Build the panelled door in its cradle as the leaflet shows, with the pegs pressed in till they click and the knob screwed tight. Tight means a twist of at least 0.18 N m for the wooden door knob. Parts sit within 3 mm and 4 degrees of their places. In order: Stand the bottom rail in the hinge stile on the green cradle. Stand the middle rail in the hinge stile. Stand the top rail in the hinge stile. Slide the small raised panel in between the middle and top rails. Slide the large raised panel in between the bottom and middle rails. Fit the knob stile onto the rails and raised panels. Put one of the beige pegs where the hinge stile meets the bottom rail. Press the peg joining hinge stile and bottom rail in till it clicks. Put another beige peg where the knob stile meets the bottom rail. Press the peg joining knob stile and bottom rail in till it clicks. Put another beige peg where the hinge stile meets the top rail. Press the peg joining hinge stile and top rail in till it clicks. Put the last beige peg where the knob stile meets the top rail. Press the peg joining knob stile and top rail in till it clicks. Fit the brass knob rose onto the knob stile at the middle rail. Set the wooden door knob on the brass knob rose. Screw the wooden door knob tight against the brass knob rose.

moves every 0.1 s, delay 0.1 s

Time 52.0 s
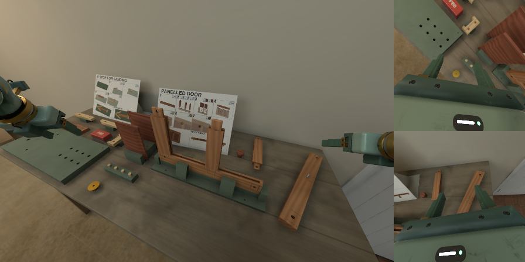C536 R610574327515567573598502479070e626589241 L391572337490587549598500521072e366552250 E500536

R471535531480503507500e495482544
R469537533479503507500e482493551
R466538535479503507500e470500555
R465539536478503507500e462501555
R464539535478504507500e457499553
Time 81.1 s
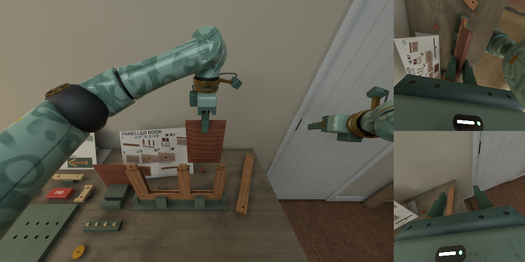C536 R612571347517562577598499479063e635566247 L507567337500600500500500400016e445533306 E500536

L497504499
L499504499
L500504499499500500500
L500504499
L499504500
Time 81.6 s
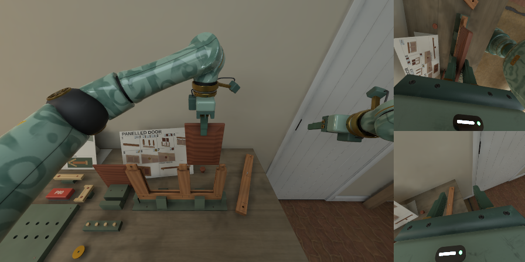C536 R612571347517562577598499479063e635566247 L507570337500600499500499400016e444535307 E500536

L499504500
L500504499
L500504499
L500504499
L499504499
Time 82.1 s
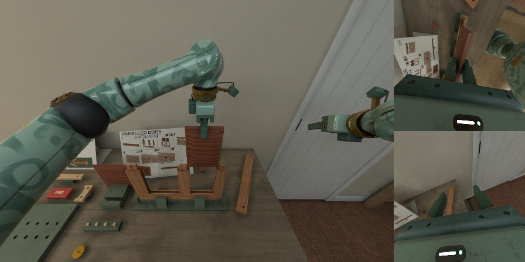C536 R612571347517562577598499479063e635566247 L507573337500600499500499400016e444537307 E500536

L499505499
L500505499
L500504499
L500504499
L500504500
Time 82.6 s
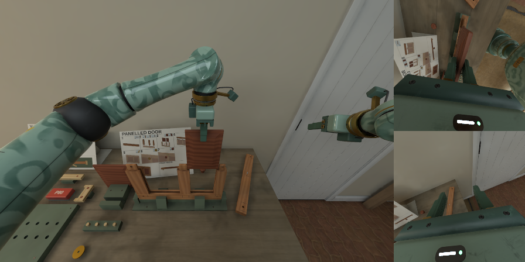C536 R612571347517562577598499479063e635566247 L506576337500600499500499400016e443539307 E500536

L500504500
L500504499
L499504499
L499503499
L500502499
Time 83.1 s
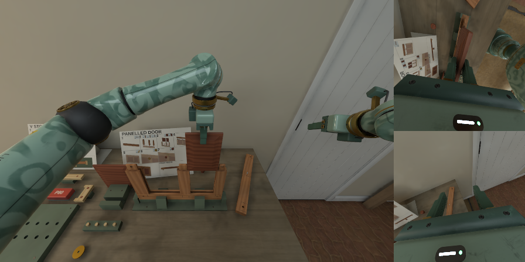C536 R612571347517562577598499479063e635566247 L506579337500600499500499400016e443541308 E500536

hold
L500499499
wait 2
L500504499
L500511499
L499521500e498520500
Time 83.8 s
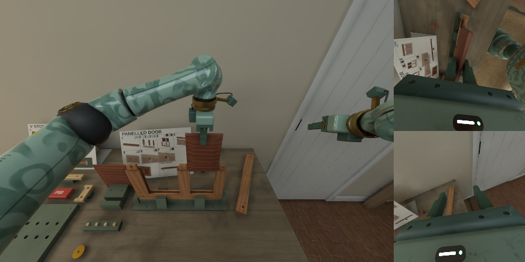C536 R612571347517562577598499479063e635566247 L507581337500600499500499400016e443543308 E500536

L499529500e500527500
L500533500
L500533499
L500533499
L499534499
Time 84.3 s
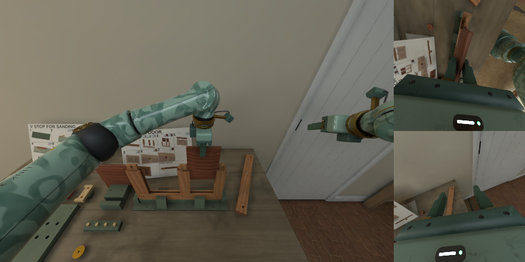C536 R612572347517562577598499479063e635567247 L507596337500600499500499400016e442556307 E500536

L499534499
L499535499
L500532500
L500527500
L500519499
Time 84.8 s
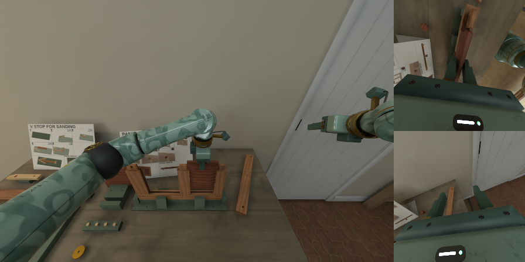C536 R612572347517562577598499479063e635567247 L506616337500600499500499400016e442569305 E500536

L500513499
L500510499
L500508500
L499505500
L499502499
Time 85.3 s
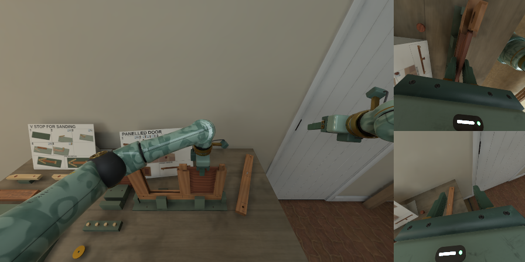C536 R612572347517562577598499479063e635567247 L507624337500600499500499400016e443574303 E500536

L500500499
hold
L500500500
hold
L500501500500500500520
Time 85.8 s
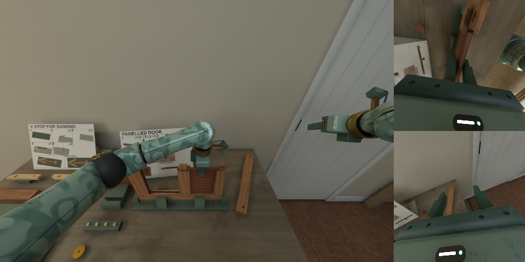C536 R612572347517562577598499479063e635567247 L507625337500600499500499400016e443574303 E500536

L500500499
hold
hold
L499498500
L499495500
L500490500e499498500
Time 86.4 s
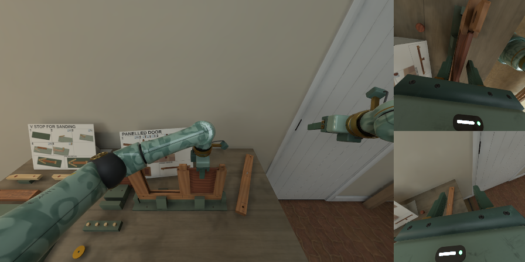C536 R612572347517562577598499479063e635567247 L506625337500600499500499400036e443574303 E500536

L500481499
L500473499500500500510
L497467501
L493464504
L484466509499500500500
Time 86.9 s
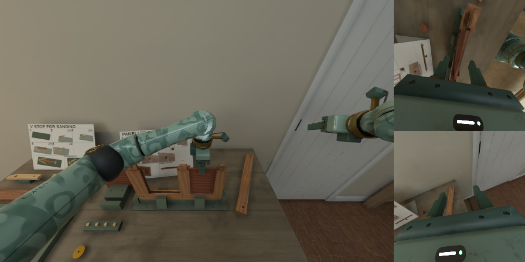C536 R612572347517562577598499479063e635567247 L506612338500600499500499400046e441565306 E500536

L473471514
L461482519498500500500
L453493522498500499500
L449502523498500499500e471507495
L446508521
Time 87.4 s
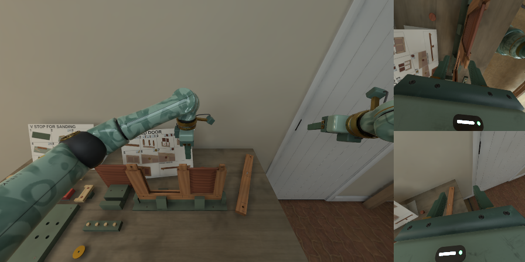C536 R612572347516562577598499480063e635567247 L488602347501600497500497400046e428561306 E500536

L446512518499500500500
L447512516
L445514514
L444515512
L442516509501499499500
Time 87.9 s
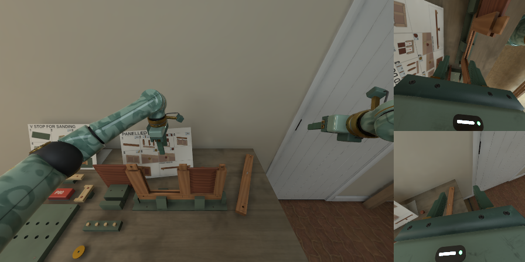C536 R612571347516562577598499480063e635566247 L459608356502600495500495400046e413566301 E500536

L442515507
L443515505501500500500
L444515503501500501500e480510485
L444514500
L445514498502500501500
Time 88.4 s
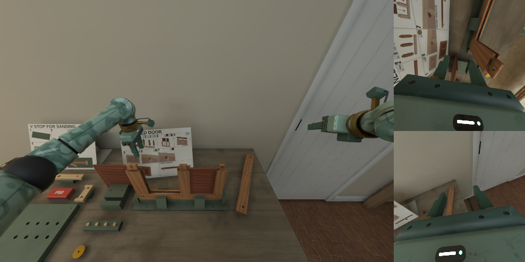C536 R612572347516562577598499480063e635567247 L428617359503600496501496400046e401571293 E500536

L445514496
L446513495502500501500
L451511494502500502500
L459509494
L472506495501500501500
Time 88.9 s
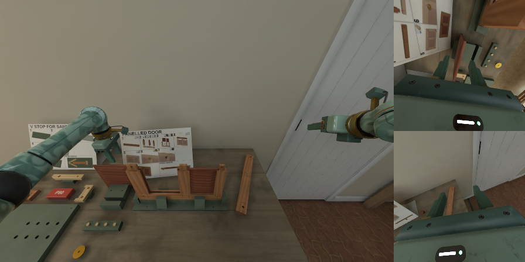C536 R612572347516562577598499480063e636567247 L403623357501600499501499400046e393573286 E500536

L483503497
L493501498
hold
hold
hold
hold
